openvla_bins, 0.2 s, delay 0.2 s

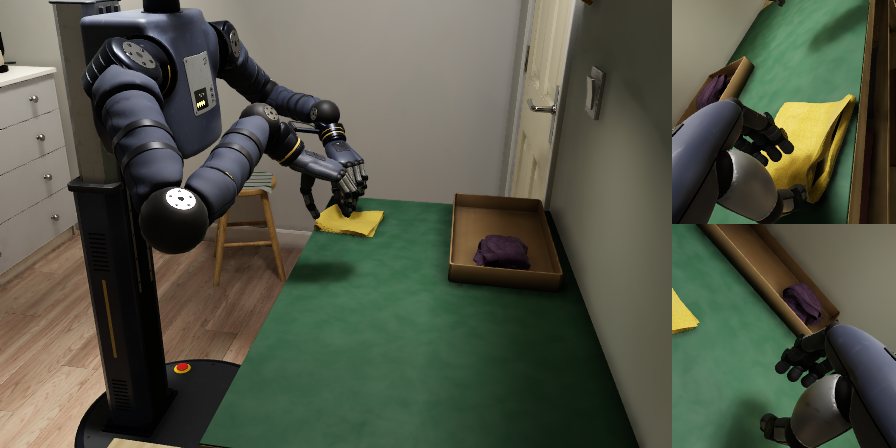R -11 -28 1207, 13 91 40, 98 -17 6, 42, tips 14 19 124, 21 75 126, 4 75 125, -13 76 122, -28 78 109. L 13 -63 1476, 7 98 20, -38 -16 91, 31, tips 15 -24 124, 21 -70 125, 4 -70 125, -12 -71 122, -28 -72 109. Base. Camera 1360, 1 -92 -39

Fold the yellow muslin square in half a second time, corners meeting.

128 128 128 128 128 128 111 128 128 128 128 128 128 128 128 128 128 128 128 128 128 128 128 128 128 128 128 128 84 128 128 128 128 128 128 128 128 128 128 128 128 128 128 128 128 128 128
